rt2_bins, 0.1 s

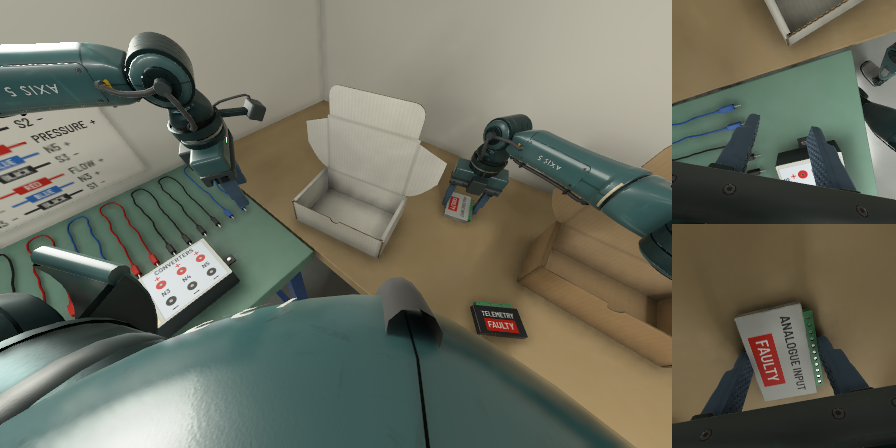R 591 -209 14, 0 1 -100, -21 -98 -1, 65. L 374 278 158, 13 -4 -99, -85 -51 -9, 50. Base. Head 14 52. Camera 103 18 459, 60 15 -78, 24 -97 0

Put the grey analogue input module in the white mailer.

0 127 129 146 128 128 128 131 128 128 128 128 128 128 140 128 128 128 128 128
